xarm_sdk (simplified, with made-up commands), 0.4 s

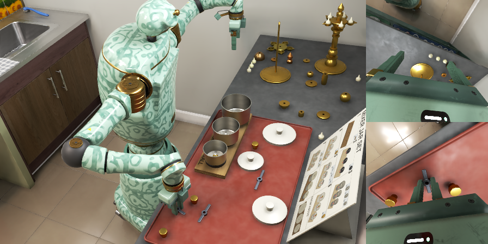R 316 -497 17, 0 0 -100, 41 91 0, 19. L 385 384 187, 0 0 -100, 0 100 0, 110. Base. Camera 628 -1250 1061, -25 73 -63, 96 25 -9
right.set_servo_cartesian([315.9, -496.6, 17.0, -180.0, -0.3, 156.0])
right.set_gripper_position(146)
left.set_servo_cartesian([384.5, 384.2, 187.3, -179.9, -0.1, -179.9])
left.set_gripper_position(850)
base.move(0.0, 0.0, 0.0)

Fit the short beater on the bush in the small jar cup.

right.set_servo_cartesian([317.7, -492.7, 32.7, -179.8, -0.5, 159.2])
right.set_gripper_position(0)
left.set_servo_cartesian([385.0, 383.9, 187.3, -179.9, -0.1, -179.9])
base.move(-0.1, -0.1, 0.0)
